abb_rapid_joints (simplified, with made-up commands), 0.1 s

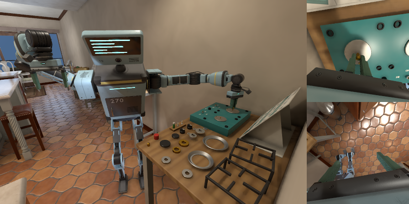R joints 8 123 57 107 -49 106 -134, 374 -324 1196, 0 0 -100, 0 -100 0, 110. L joints 117 94 -82 57 87 -95 151, 308 792 937, 1 0 -100, 13 -99 0, 14. Torso joints 383. Base. Camera 1112 23 1343, -92 19 -35, 21 98 -2
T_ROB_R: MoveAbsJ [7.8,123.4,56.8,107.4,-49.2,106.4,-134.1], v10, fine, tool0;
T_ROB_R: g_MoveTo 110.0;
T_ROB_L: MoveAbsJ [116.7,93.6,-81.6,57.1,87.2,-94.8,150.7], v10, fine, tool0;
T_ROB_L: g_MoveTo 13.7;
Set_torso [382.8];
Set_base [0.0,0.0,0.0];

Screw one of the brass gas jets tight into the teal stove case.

T_ROB_L: MoveAbsJ [116.4,93.7,-81.9,57.2,87.6,-94.3,150.7], v20, fine, tool0;
T_ROB_L: g_MoveTo 0.1;
Set_base [0.0,0.1,0.0];
